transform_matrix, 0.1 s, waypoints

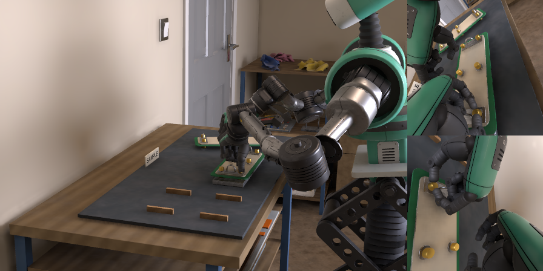R 440 -1 89, 36 -30 -88, 65 76 0, 11, tips 17 28 106, 17 66 108, 6 43 74, -10 40 66, -21 40 59. L 383 105 47, 0 0 -100, -37 93 0, 3, tips 18 -33 107, 19 -57 108, 6 -44 67, -10 -41 59, -21 -40 54. Base. Camera -3 1742 600, 28 -92 -26, -96 -29 1
right matrix: -0.674 0.647 0.356 0.440 0.571 0.762 -0.304 -0.001 -0.468 -0.001 -0.884 0.089; gripper: 0.011; thumb: 0.017 0.028 0.106; index: 0.017 0.066 0.108; middle: 0.006 0.043 0.074; ring: -0.010 0.040 0.066; little: -0.021 0.040 0.059
left matrix: -0.929 -0.370 0.002 0.383 -0.370 0.929 0.000 0.105 -0.001 -0.001 -1.000 0.047; gripper: 0.003; thumb: 0.018 -0.033 0.107; index: 0.019 -0.057 0.108; middle: 0.006 -0.044 0.067; ring: -0.010 -0.041 0.059; little: -0.021 -0.040 0.054
base: 0.000 0.000 0.000

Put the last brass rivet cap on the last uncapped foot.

right gripper: 0.012; thumb: 0.018 0.028 0.106; index: 0.017 0.065 0.108; ring: -0.010 0.041 0.065; little: -0.021 0.040 0.058
left matrix: -0.926 -0.378 0.002 0.382 -0.378 0.926 -0.003 0.106 -0.001 -0.003 -1.000 0.047; gripper: 0.000; thumb: 0.018 -0.034 0.105; index: 0.020 -0.053 0.106; ring: -0.011 -0.042 0.059; little: -0.020 -0.039 0.055
base: 0.000 0.000 -0.001
